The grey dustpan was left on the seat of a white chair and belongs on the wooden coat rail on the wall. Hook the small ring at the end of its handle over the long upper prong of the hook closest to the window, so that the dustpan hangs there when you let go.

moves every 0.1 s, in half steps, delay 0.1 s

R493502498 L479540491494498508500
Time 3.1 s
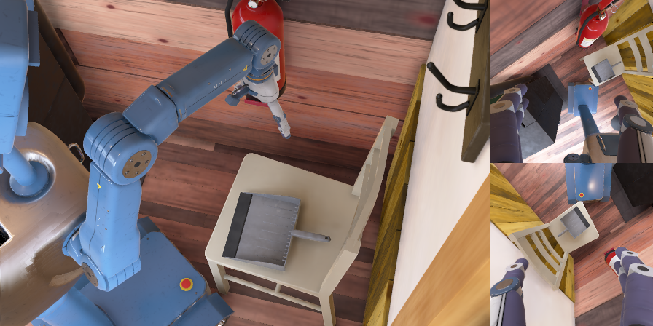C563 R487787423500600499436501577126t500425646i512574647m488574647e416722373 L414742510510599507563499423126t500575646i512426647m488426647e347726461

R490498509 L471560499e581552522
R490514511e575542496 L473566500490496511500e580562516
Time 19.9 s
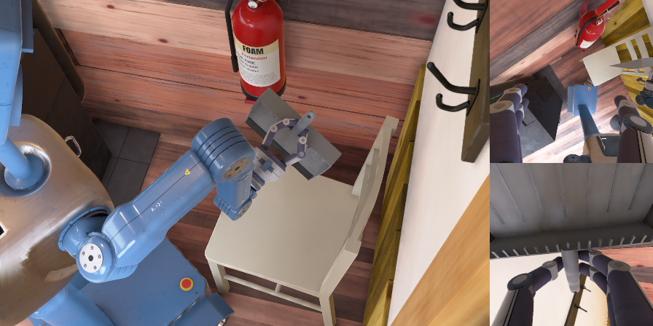C563 R506815431567470568427461556016t500483645i512515646m488516646e457752386 L413736510507600506565499424126t500575646i512426647m488426647e346717460

R499396513529474485500
R498396507530472487500
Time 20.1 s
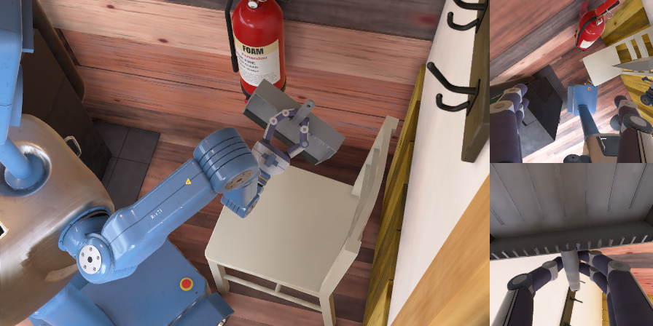C563 R506804432559460570420460545016t500483645i512514646m488516646e459748379 L413736510507600506565499424126t500575646i512426647m488426647e346717460

R497396503530472487500
R496398499528472489500
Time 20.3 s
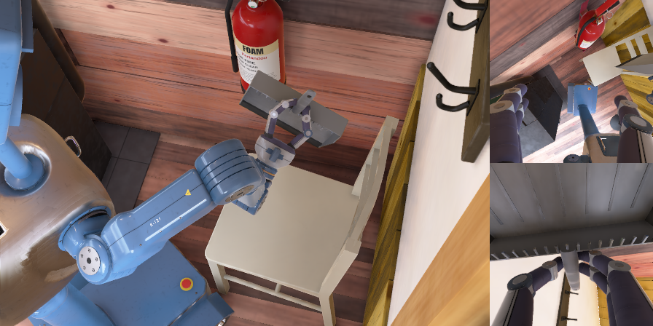C563 R506793432550451571414460533016t500483645i512514646m488516646e460744371 L413736510507600506565499424126t500575646i512426647m488426647e346717460

R497400495529472491500
R498400490527470493500
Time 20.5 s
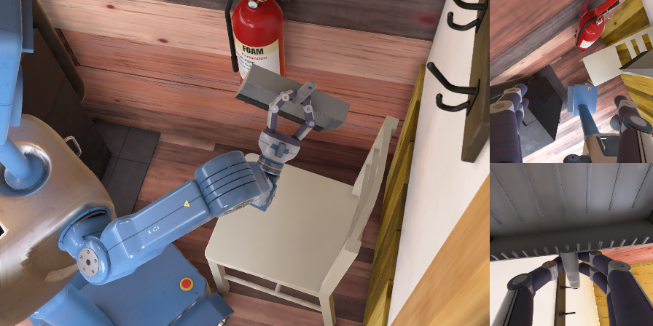C563 R507780431539440570409461518016t500483645i512514646m488516646e460740361 L413736510507600506565499424126t500575646i512426647m488426647e346717460

R497398486527468493500
R498400482527468493500i500477490
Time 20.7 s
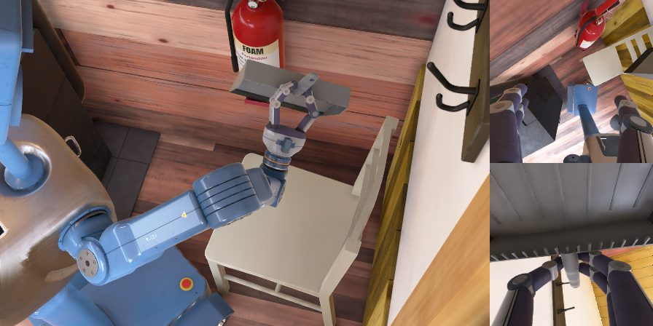C563 R507772429532435569408462507016t500483645i512514646m488516646e460739357 L413736510507600506565499424126t500575646i512426647m488426647e346717460

R499398478528468495500
R500400473526468498500
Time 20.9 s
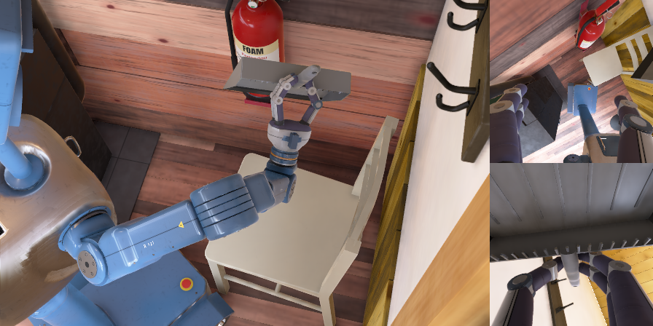C563 R507762427522428566407465492016t500483645i512514645m488516647e459737351 L413736510507600506565499424126t500575646i512426647m488426647e346717460

R501400469525468500500
R502400465525468500500
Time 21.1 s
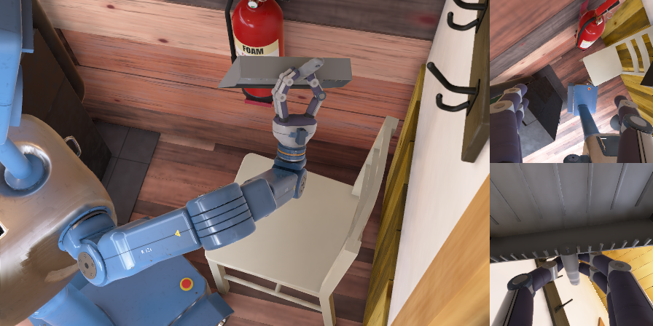C563 R508752424514423562408467479016t500483645i512514645m488516647e458736346 L413736510507600506565499424126t500575646i512426647m488426647e346717460

R502398458525468500500
R504398456523466501500
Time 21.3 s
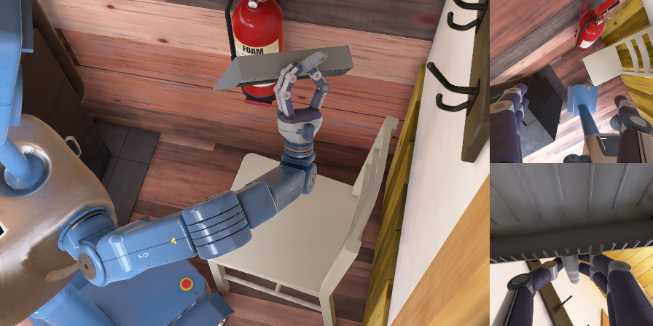C563 R508738418504417555413470462016t500483645i512514645m488516647e456733340 L413736510507600506565499424126t500575646i512426647m488426647e346717460

R505398452523466503500
R504396448523466503500
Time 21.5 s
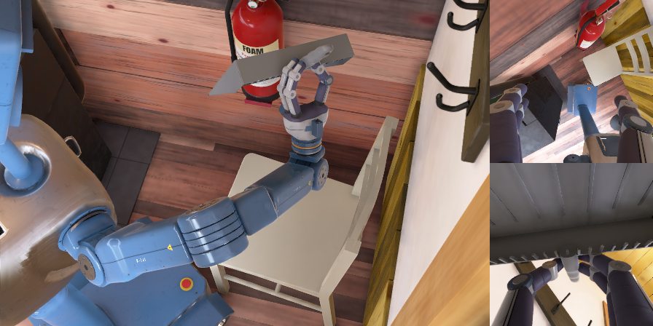C563 R509731414499414551417472452016t500483645i512514645m488516647e455733339 L413736510507600506565499424126t500575646i512426647m488426647e346717460

R503398446521468503500i500478491m500476489
R503400444521468503500
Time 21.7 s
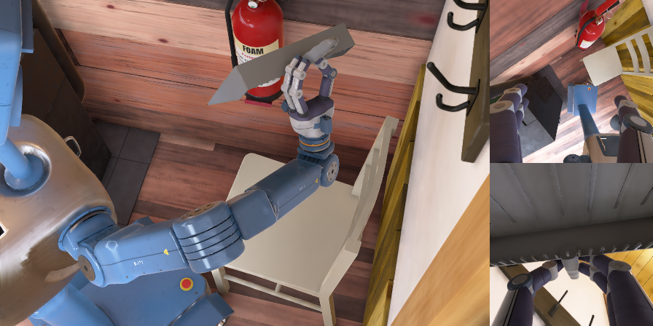C563 R510720408493410544424477440016t500483645i512514645m488517647e453732336 L413736510507600506565500424126t500575646i512426647m488426647e346717460

R504406441521468503500
R506408441519468504500
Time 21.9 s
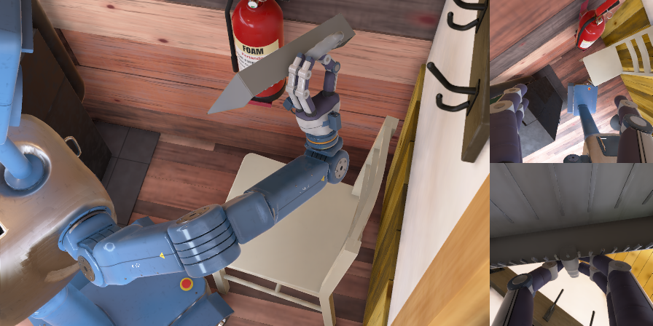C563 R511710402488408537431481430016t500483645i512514645m488517647e452730334 L413736510507600506565500424126t500575646i512426647m488426647e346717460

R506408441519468504500
R509412442518470506500
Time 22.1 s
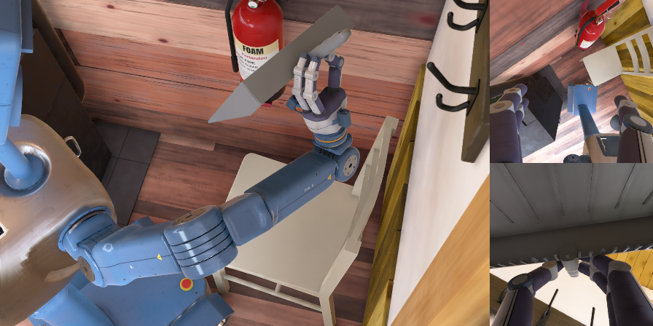C563 R513700395484406529440486421016t500483645i512514645m488517647e450730333 L413736510507600506565500424126t500575646i512426647m488426647e346717460

R513414441518468508500
R517416442517468510500
